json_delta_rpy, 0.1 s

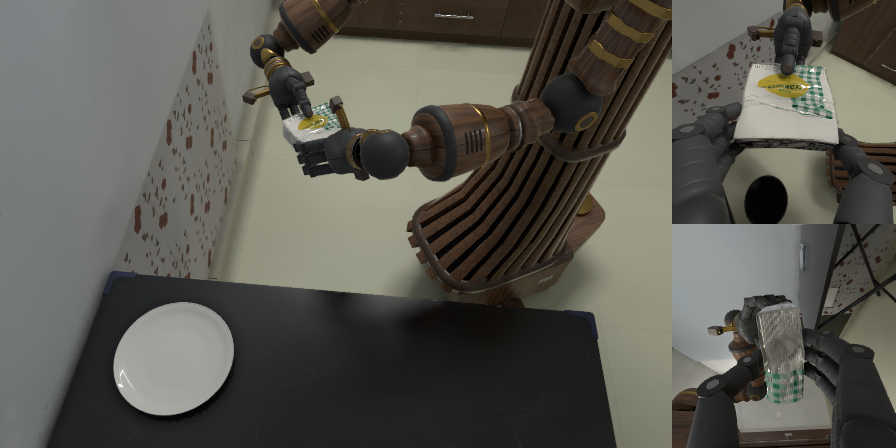R 541 -44 892, -4 100 0, 0 0 -100, 37, tips 0 -28 145, 23 26 146, 0 26 146, -23 27 147. L 530 48 905, 9 -76 -64, -99 -12 0, 98, tips 0 60 144, 23 -54 146, 0 -55 146, -23 -51 146. Camera 808 750 1713, -22 -53 -82, -93 37 1

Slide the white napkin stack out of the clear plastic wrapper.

{"right": {"position": {"x": -0.4, "y": -2.9, "z": -0.1}, "grip": 0.27}, "left": {"grip": 0.64, "thumb": {"thumb_x": 0.0, "thumb_y": -3.0, "thumb_z": 1.0}, "index": {"index_x": 0.0, "index_y": 2.1, "index_z": -0.2}, "middle": {"middle_x": 0.0, "middle_y": 2.8, "middle_z": -0.1}, "ring": {"ring_x": 0.0, "ring_y": 2.6, "ring_z": -0.1}}}
